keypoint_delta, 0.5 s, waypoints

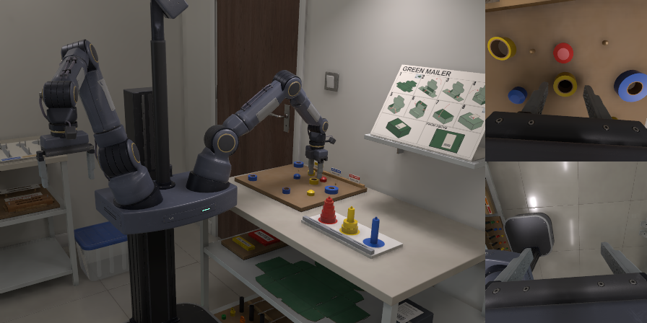R -456 427 1208, 0 100 0, -81 0 -59, 110. L 334 689 2051, 0 100 0, 43 0 -90, 56. Base. Camera 754, 0 30 96, 100 -1 0

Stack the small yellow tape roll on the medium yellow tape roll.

R500500499500500501500501501 L498530500490500521510500479 B500500500
